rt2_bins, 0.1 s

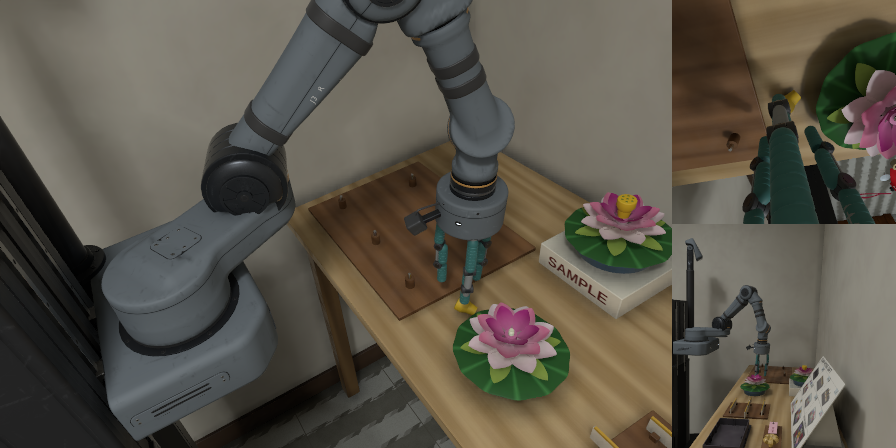R 480 -28 75, -5 6 -100, 52 -85 -7, 52. Base. Camera 107 -494 699, 27 73 -62, 88 -45 -15

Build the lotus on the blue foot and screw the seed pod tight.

0 128 129 127 127 128 126 151 128 128 128
